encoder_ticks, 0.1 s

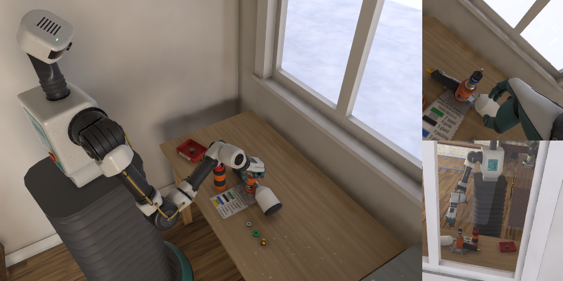R joints 7 18 104 10 -74 17, 479 -342 208, 0 2 -100, 98 -22 0, 38, tips 15 21 124, 23 73 125, 6 73 125, -10 40 65, -21 39 60. Torso joints 454. Base. Camera -222 -911 1213, 49 56 -66, 72 -69 -5
2124,2258,3228,2157,1207,2242,38,15,21,124,23,73,125,6,73,125,-10,40,65,-21,39,60,454,0,0,2048

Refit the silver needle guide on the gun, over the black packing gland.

2047,2298,3200,2178,1308,2263,38,15,21,124,23,73,125,6,73,125,-10,40,66,-21,39,60,454,0,0,2048
